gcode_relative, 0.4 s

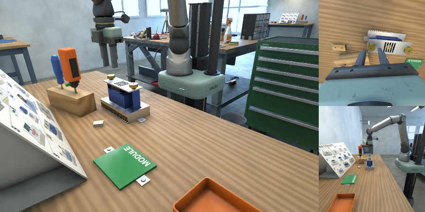R 528 108 164, -1 0 -100, -17 99 1, 36. Base. Camera 874 744 321, -61 -67 -42, -73 68 -2

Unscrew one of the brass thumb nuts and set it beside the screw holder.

G91 G1 X1.6 Y-0.4 Z-39.5 A-0.3 B-0.5 C-8.9 S35.9
